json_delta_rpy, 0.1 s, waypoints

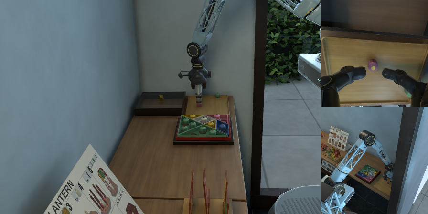R 612 -305 849, -1 -9 -100, -9 -99 9, 33, tips 0 -30 158, 30 125 157, 0 27 161, -30 125 157. Base. Camera 762 1537 1551, 3 -93 -37, -100 0 -6

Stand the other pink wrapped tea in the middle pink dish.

{"arm": {"position": {"x": -1.2, "y": -0.5, "z": -5.1}, "rotation": {"roll": -0.3, "pitch": -0.1, "yaw": 0.4}, "thumb": {"thumb_x": 0.0, "thumb_y": -0.7, "thumb_z": 0.1}, "index": {"index_x": 0.0, "index_y": -0.7, "index_z": 0.8}, "middle": {"middle_x": 0.0, "middle_y": 0.1, "middle_z": -0.1}, "ring": {"ring_x": 0.0, "ring_y": -0.4, "ring_z": 0.1}}, "base": {"forward": 0.1, "left": 0.0, "turn_left": 0.0}}
